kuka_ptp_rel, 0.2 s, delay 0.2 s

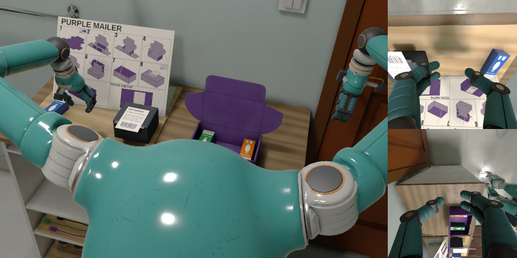R joints 106 68 -95 72 115 -80 -156, 560 -322 224, -1 12 -99, -100 2 1, 30, tips 0 -24 145, 12 23 147, -12 23 147. L joints 78 91 -79 91 98 -59 -79, 509 463 138, 25 -6 -97, 12 99 -2, 47, tips 0 33 145, 12 -32 147, -12 -31 147. Torso joints 470. Base. Camera -521 -92 995, 75 13 -64, 21 -98 4

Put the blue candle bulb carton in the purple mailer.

R: PTP_REL {A1 -0.06, A2 0.00, A3 -0.01, A4 -0.03, A5 0.01, A6 0.02, A7 -0.05}
L: PTP_REL {A1 0.04, A2 0.17, A3 -0.79, A4 -2.08, A5 1.16, A6 0.19, A7 -2.76}
L: GRIP(47.7)
